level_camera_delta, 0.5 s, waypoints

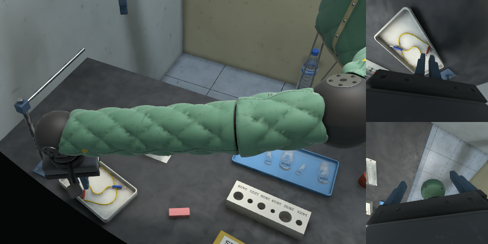R -170 569 1007, 0 100 0, -17 0 99, 110. L -233 758 511, -1 99 13, -100 0 -9, 10. Camera 802, 0 73 68, 100 0 0

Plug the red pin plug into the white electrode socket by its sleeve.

R500500500500500500500 L501525503502502501500
